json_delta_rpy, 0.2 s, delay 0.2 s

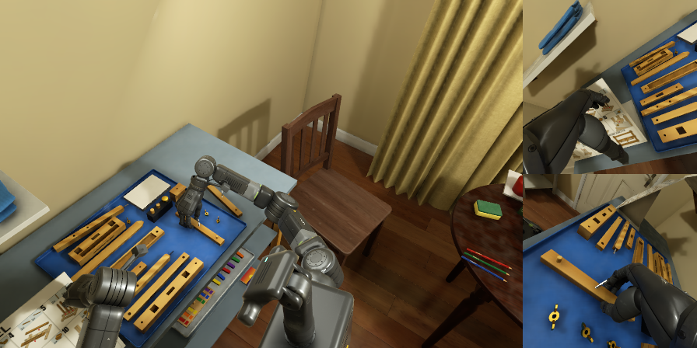R 565 -325 21, 0 0 -100, 15 99 0, 18, tips 15 30 124, 24 64 125, 5 63 125, -10 40 61, -21 40 55. L 528 124 256, 0 0 -100, -100 0 0, 96, tips 15 12 123, 21 -106 124, 4 -106 125, -13 -107 122, -28 -104 102. Base. Camera 65 351 1137, 24 -65 -72, -91 -42 7

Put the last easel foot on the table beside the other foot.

{"right": {"position": {"x": 1.1, "y": -0.1, "z": 22.4}, "grip": 0.03, "ring": {"ring_x": 0.1, "ring_y": 0.9, "ring_z": -1.7}}, "left": {"position": {"x": 0.0, "y": -0.3, "z": 0.0}}}
